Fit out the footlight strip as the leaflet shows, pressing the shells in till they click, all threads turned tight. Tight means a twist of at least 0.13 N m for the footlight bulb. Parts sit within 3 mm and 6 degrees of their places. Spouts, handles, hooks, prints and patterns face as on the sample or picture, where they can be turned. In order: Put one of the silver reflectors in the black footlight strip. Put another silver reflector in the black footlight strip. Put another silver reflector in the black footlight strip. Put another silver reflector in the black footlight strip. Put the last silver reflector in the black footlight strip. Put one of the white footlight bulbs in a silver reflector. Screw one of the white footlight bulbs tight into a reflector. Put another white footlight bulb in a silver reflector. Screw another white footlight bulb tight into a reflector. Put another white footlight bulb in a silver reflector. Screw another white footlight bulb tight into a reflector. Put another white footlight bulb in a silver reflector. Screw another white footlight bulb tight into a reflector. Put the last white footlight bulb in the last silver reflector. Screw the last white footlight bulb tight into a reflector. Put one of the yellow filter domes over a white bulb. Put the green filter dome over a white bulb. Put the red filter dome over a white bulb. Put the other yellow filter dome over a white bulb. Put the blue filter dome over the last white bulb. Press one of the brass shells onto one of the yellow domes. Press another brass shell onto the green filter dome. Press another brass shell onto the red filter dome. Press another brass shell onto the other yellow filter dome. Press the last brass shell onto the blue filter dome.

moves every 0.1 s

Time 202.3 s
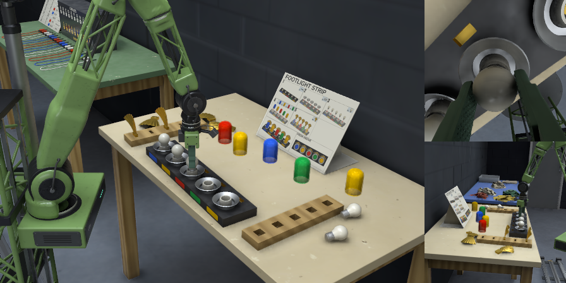C527 R482730646500600500500500400043e435562631

R501500500500539500500
R501500500500540499500
R501500499500540499500
R501500499500539500500
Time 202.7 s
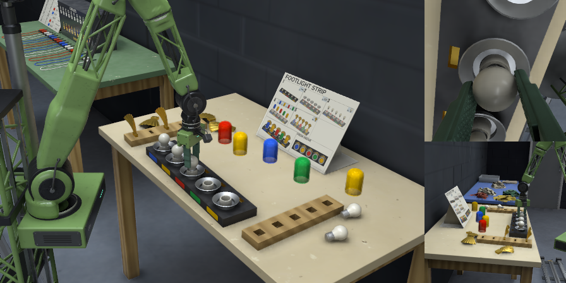C527 R482730647500600500443500418043e435562631

R501500499500539500500
R501500499500539499500
R501500499500539499500
R500500499500539500500
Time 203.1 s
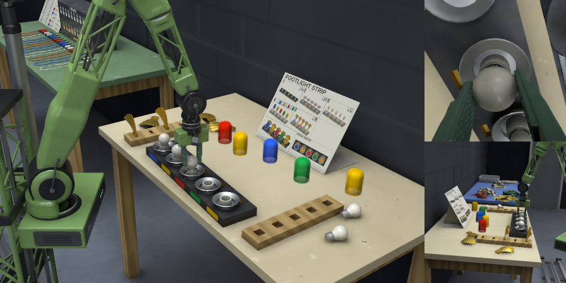C527 R482731647500600500407500464043e436562631

R500500499500539500500
R500500499499539499500
R500500499499539500500
R500500499500539500500
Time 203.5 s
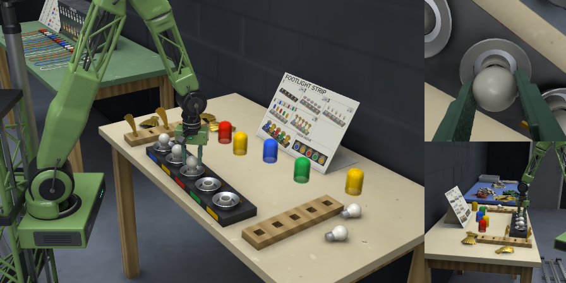C527 R482731647500600500403500523043e436563631

R500500499500539499500
R500500499500539500500
R500500499500539500500
R500500499499539500500
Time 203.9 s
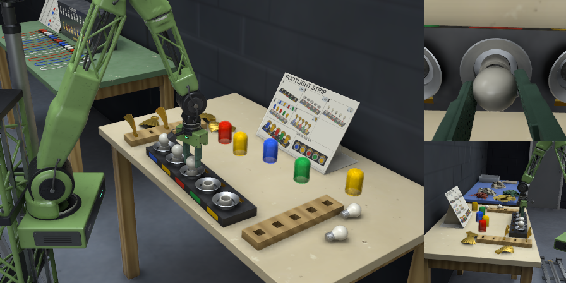C527 R482731647500600500432500573043e436563631

R500500499499530500500
R499500499500515500500
hold
hold
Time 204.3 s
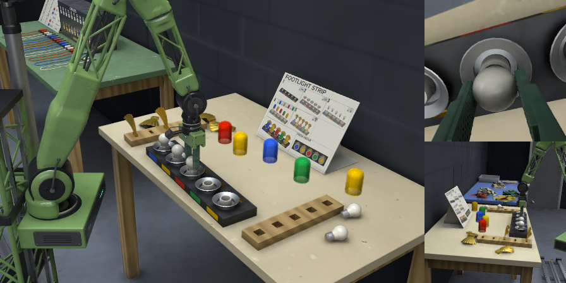C527 R482731647500600500449500586043e436563631

R499500499499499500512
hold
hold
hold
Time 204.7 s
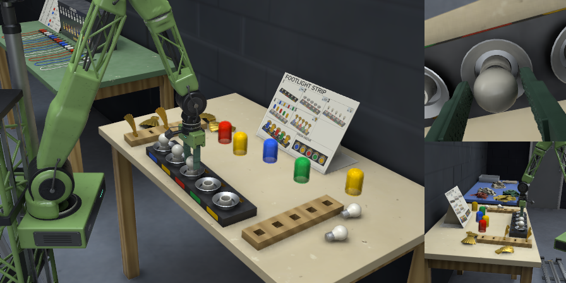C527 R482731646500600499449501586055e436563631

R500500500500497500500
R500500500500483500500
R500500500500468500500
R500500500500461500500
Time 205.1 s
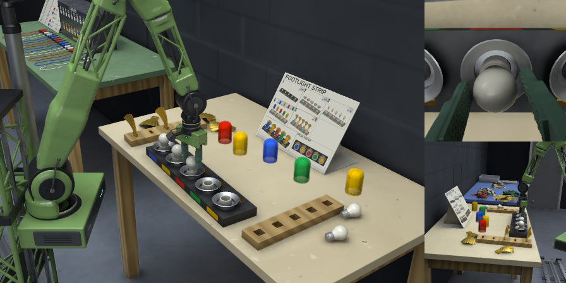C527 R482731646500600499429501570055e436562631

R500500500500460500500
R500500500500460500500
R500500500500460500500
R500500500500461501500
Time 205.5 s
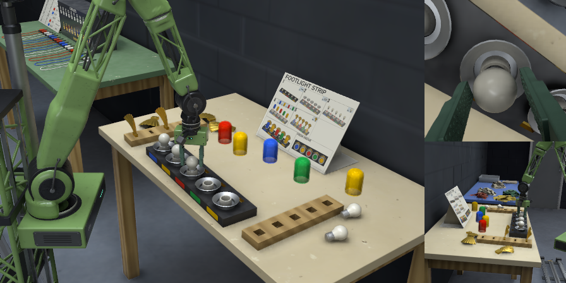C527 R482731646500600499400500509055e436562631

R500500500500461501500
R501500500500460500500
R500500500500460500500
R500500500500460500500
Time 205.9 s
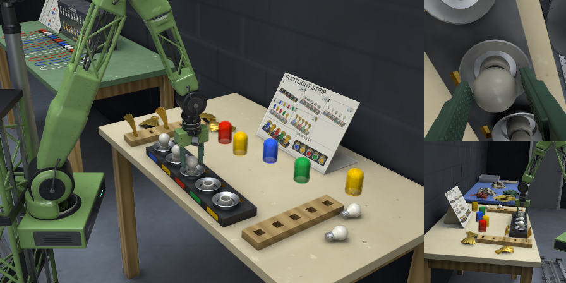C527 R482731646500600499413500451055e436562631

R500500500500460500500
R500500500500460500500
R500500500500461501500
R500500500500461501500
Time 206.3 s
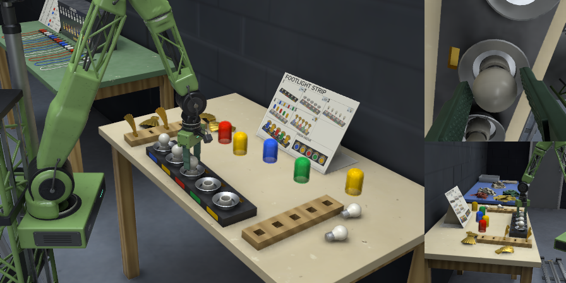C527 R482731646500600500457500410055e436562631

R500500500500460500500
R500500500500460500500
R500500500500460500500
R500500500500460500500
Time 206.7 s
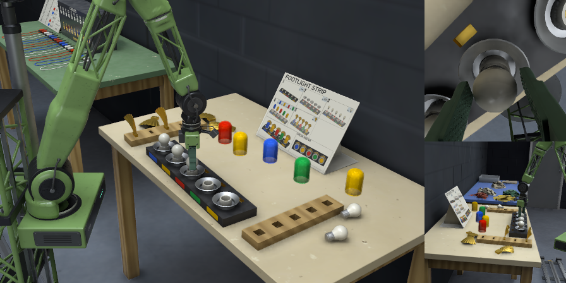C527 R482731646500600500516500401055e436562631

R500500500500460500500
R500500500500460500500
R500500500500461500500
R500500500500461500500
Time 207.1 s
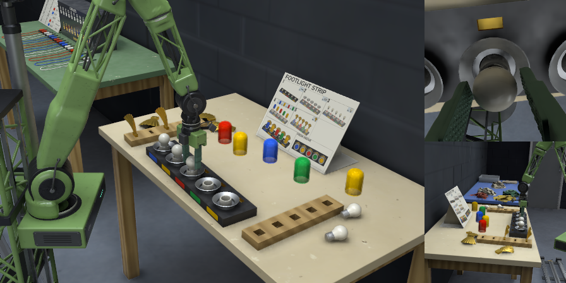C527 R482731646500600500564500423055e436562631

R500500500500460500500
R500500500500460500500
R500500500499460500500
R500500500499460500500
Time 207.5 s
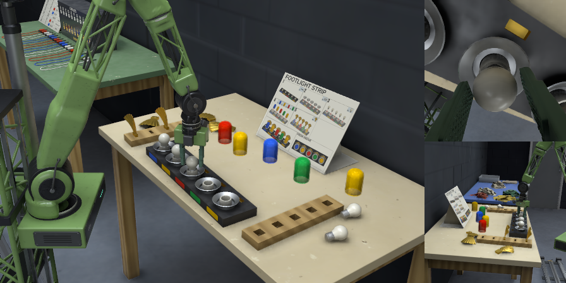C527 R482731646500600499598499482055e436562631

R500500500500460501500
R500500500500461501500
R500500500500461500500
R500500500500460500500
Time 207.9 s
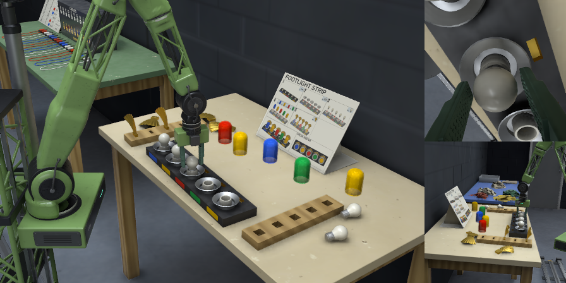C527 R482731646500600500591500541055e436562631

R500500500500463500500
R500500500500477500500
hold
R500500500500499500500
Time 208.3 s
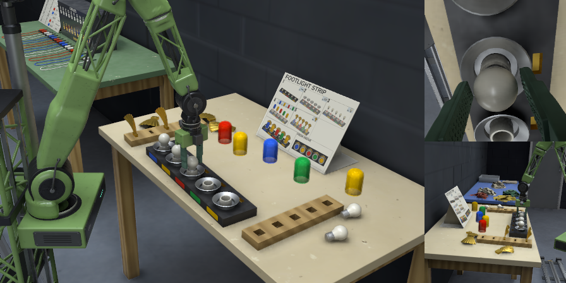C527 R482731646500600499576500565055e436562631

hold
R500500500500500500484
hold
hold
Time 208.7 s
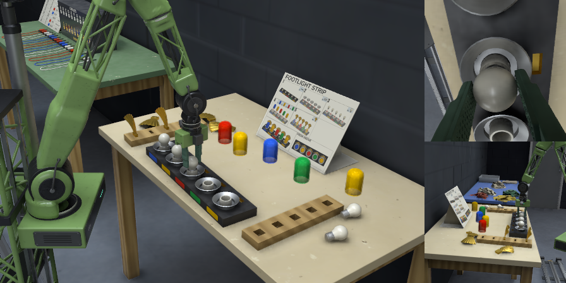C527 R482731646500600500576500565044e436562631

hold
hold
hold
R500500500500503500500
R500500500500517500500
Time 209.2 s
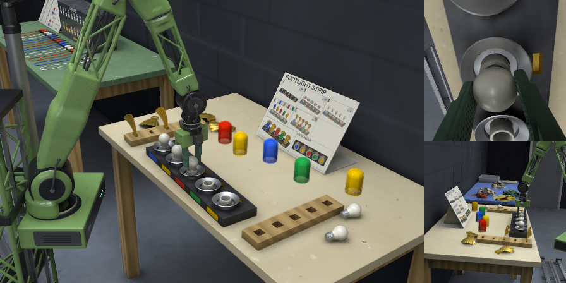C527 R482731646500600499577500563042e436563631

R500500500500532500500
R500500500500539500500
R500500500500540500500
R500500500500540500500
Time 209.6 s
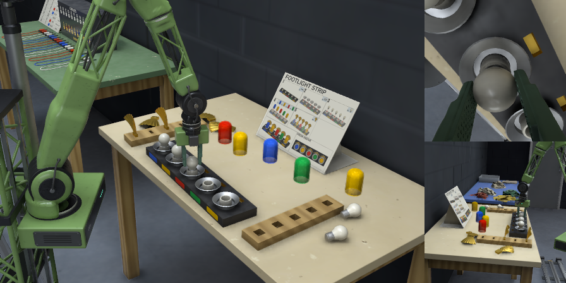C527 R482731646500600499598500522042e436563631

R500500500500540499500
R500500500500539499500
R500500500500539500500
R500500500500540499500
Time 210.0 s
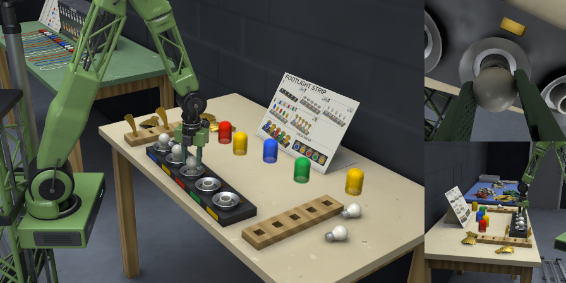C527 R482731646500600500593500462042e436563631

R500500500500540499500
R500500500500540500500
R500500500500540500500
R500500500500540499500
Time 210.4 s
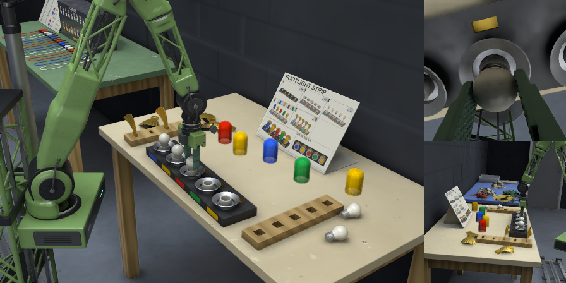C527 R482731646500600500548500412042e436563631

R500500500499540500500
R500500499499540500500
R500500499500539500500
R500500499499539500500
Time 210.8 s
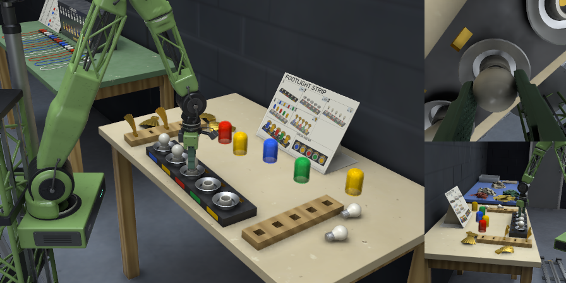C527 R482731646500600500489500401042e436563631

R500500500499540500500
R500500500500540500500
R500499499499539500500
R500499499499540500500
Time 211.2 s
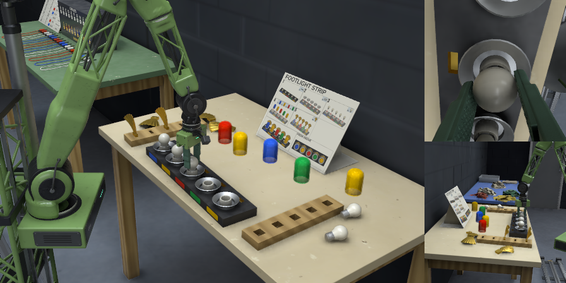C527 R482731646500600500434500425042e436563631

R500500499499540500500
R500499499499540500500
R500499499500540500500
R500499499500539500500
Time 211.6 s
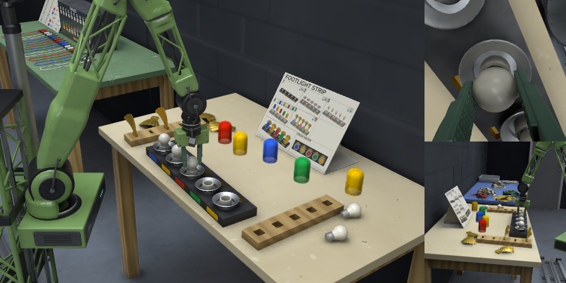C527 R482731646500600500403500476042e436563631

R500499499499539500500
R500499499499540500500
R500499499500540500500
R500499499500540500500
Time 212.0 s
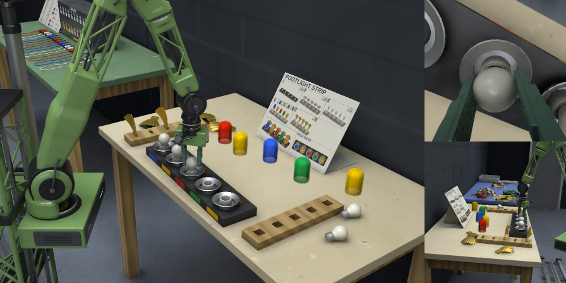C527 R482731646500600500406500535042e436563631

R500499499500540500500
R500499499500540500500
R500500500500538500500
R501500501500525500500
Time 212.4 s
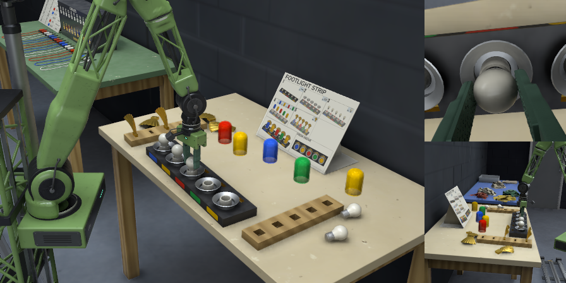C527 R482731646500600500436500577043e436563631

R501500500500510499495
hold
R500500500499502500500
hold
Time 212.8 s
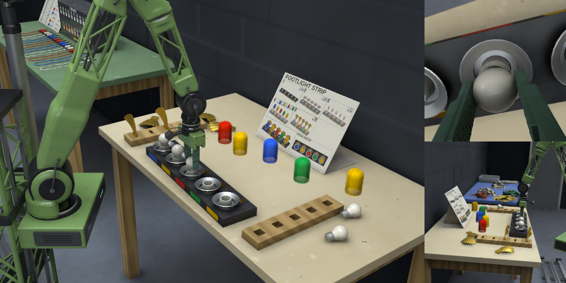C527 R482731646500600500447500585042e436563631

hold
R500500499500502500515
hold
R500500500
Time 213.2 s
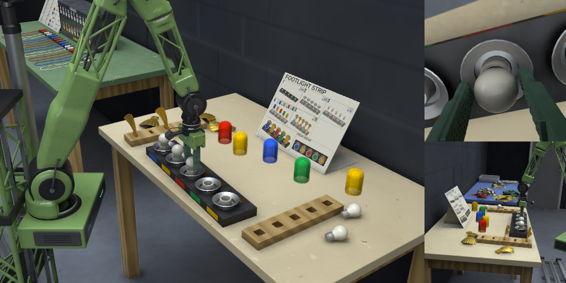C527 R482731646500600500448500585058e436563631

hold
hold
hold
R500488500
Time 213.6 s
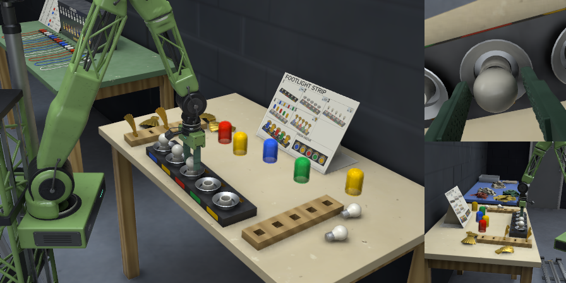C527 R482731646500600500448500586057e436563631

R500477500
R501475499500498500500
R507481498500496500500
R516488494499490501500
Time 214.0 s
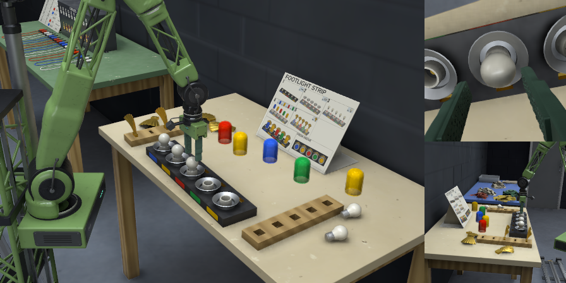C527 R484721645500600500444500583057e428559628

R527493490499483502500
R539499487499476503500
R546500484499471504500
R550502483500468504500
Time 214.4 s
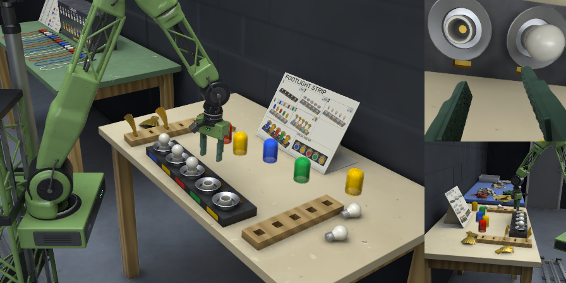C527 R499720640496600498421498561057e437562626

R552503482500467504500
R551502481500467504500
R552503482500467505500
R553503481501467505500
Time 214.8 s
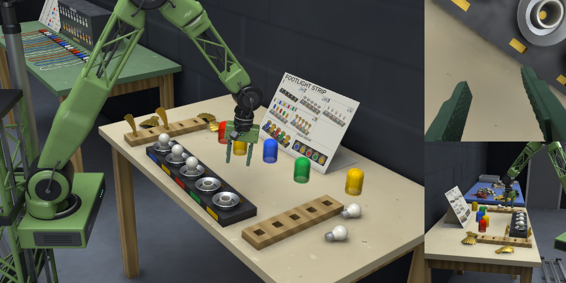C527 R524721631489599494401490509057e454570623

R553503481502467505500
R553503481502467505500
R554504481503467506500
R554504482503467506500
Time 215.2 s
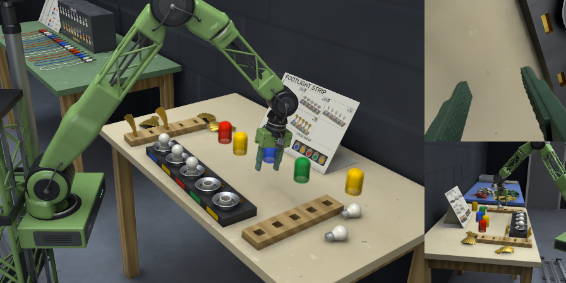C527 R548723622483598492411482459057e471581619

R554503481504467506500
R554502481504467507500
R554504480505467507500
R554504481506467507500
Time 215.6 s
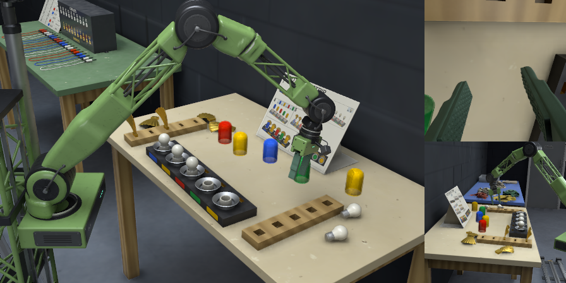C527 R572724613477597490444478420057e488596616

R554503481506467507500
R555504482506468508500
R554504481507469508500
R553505481508469508500
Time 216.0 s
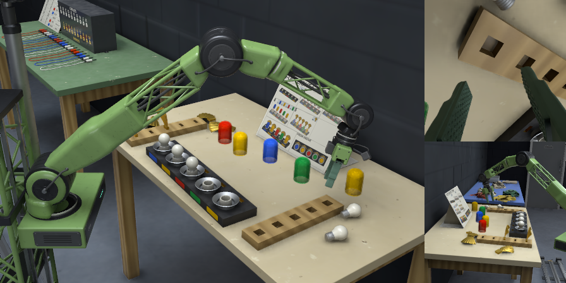C527 R595725605471595488491484402057e506615611

R551506482508470508500
R547510484508473507500
R541514485508477506500
R529517489505483504500
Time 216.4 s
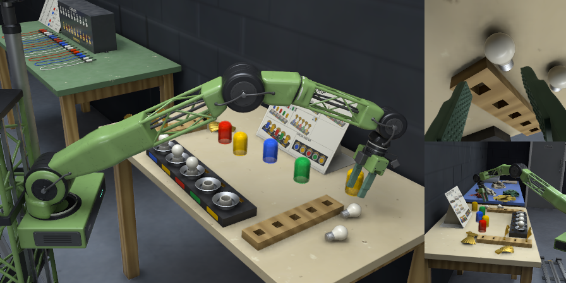C527 R615729597466593487529498404057e522641607

R516520494503490503500
R505513498
R502506499500499500500
hold
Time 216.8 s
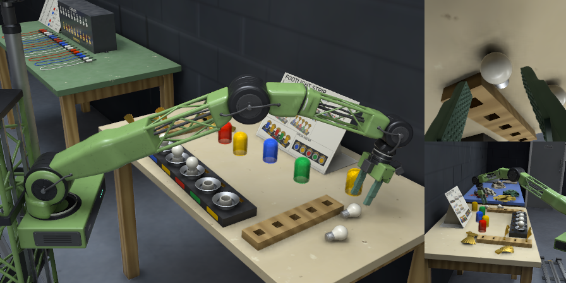C527 R617734596465593487535500406057e527650606

hold
R496511498
R492520496
R491523496
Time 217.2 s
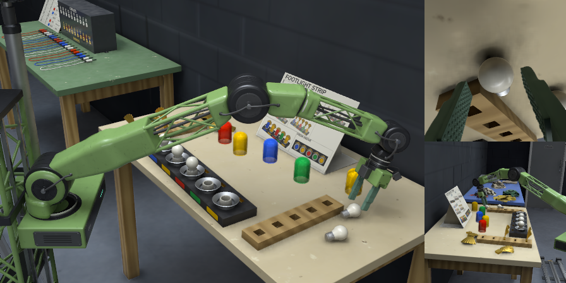C527 R615740595465593487535500406057e526649606

R492521497
R494516497
R496510498
R498505499
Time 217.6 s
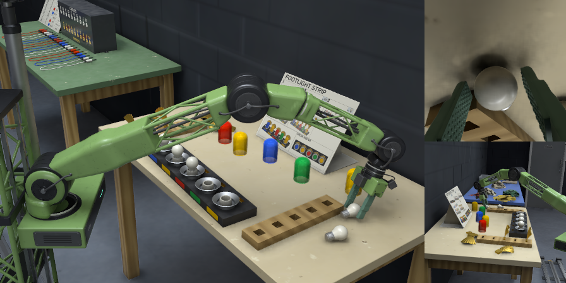C527 R613746594465593487535500406057e526649605

hold
hold
hold
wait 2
R500500500500500500483
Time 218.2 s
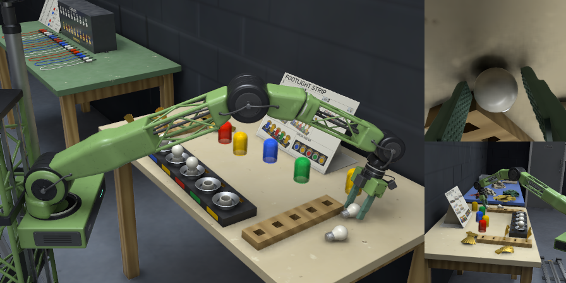C527 R613746594465593487535500406057e526649605

hold
hold
hold
hold
hold
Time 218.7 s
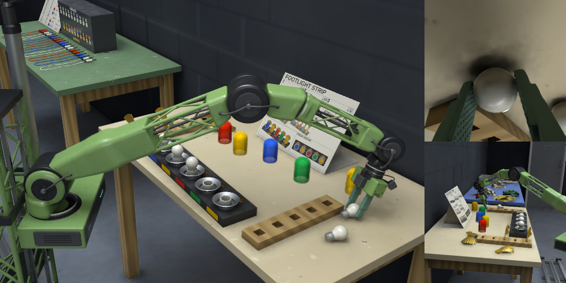C527 R613746594465593487535500406043e526649605

R498488501501499500500
R494476502503497501500
R479470505508491504500
R463475509513483507500
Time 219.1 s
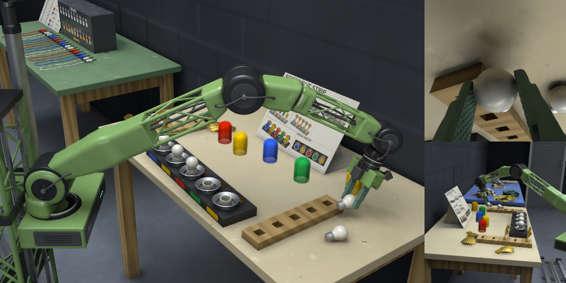C527 R609738595464593490541506409043e522642605

R449479512519477508500
R440483515523474509500
R436488516526473509500
R435489517527473507500
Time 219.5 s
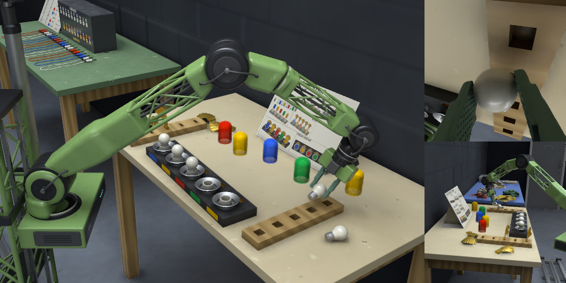C527 R584731602454589504568538438043e510621603

R435490516528474505500
R435490517529475504500
R435491517529476502500
R436490516530478500500
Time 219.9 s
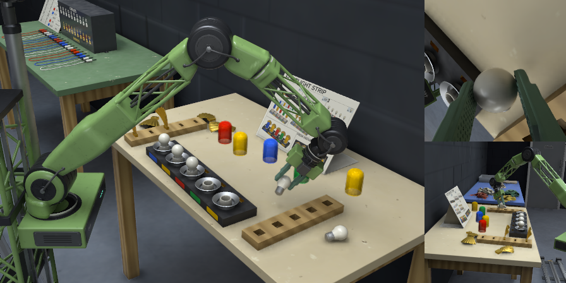C527 R552726610445580523582558495043e498606601

R436489516530479499500
R437490516530480498500
R436490517530482496500
R437490515530483494500
